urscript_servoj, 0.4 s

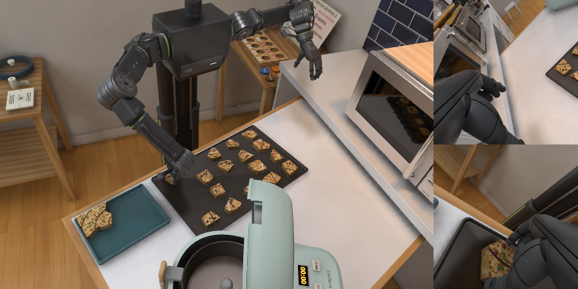R joints 102 43 -140 89 129 -78 -146, 409 -289 26, 0 0 -100, -99 14 0, 34, tips 13 7 105, 12 70 105, 5 37 60, -8 33 54, -18 32 49. L joints 152 86 -126 136 83 -81 51, 401 299 297, 0 -1 -100, -100 0 0, 81, tips 13 10 103, 18 -89 104, 3 -90 105, -11 -90 102, -24 -88 86. Torso joints 899. Base. Camera 1141 -608 991, -58 40 -71, 53 85 5
servoj([1.7824, 0.7481, -2.4365, 1.5506, 2.2455, -1.3697, -2.5551]) # right
rq_move(149) # right
set_thumb([0.013, 0.007, 0.105]) # right
set_index([0.012, 0.070, 0.105]) # right
set_middle([0.005, 0.037, 0.060]) # right
set_ring([-0.008, 0.033, 0.054]) # right
set_little([-0.018, 0.032, 0.049]) # right
servoj([2.6473, 1.5048, -2.2029, 2.3795, 1.4436, -1.4052, 0.8817]) # left
rq_move(0) # left
set_thumb([0.013, 0.010, 0.103]) # left
set_index([0.018, -0.089, 0.104]) # left
set_middle([0.003, -0.090, 0.105]) # left
set_ring([-0.011, -0.090, 0.102]) # left
set_little([-0.024, -0.088, 0.086]) # left
set_torso([0.899])
set_base([0.000, 0.000, 0.0000])

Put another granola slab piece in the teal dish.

servoj([1.8774, 0.8051, -2.4609, 1.5841, 2.3005, -1.4008, -2.4945]) # right
rq_move(198) # right
set_thumb([0.013, 0.014, 0.105]) # right
set_index([0.013, 0.063, 0.105]) # right
set_middle([0.005, 0.037, 0.056]) # right
set_ring([-0.008, 0.033, 0.051]) # right
set_little([-0.017, 0.033, 0.045]) # right
servoj([2.6460, 1.5065, -2.2042, 2.3819, 1.4405, -1.4042, 0.8830]) # left
set_torso([0.900])
set_base([0.000, 0.000, -0.0003])
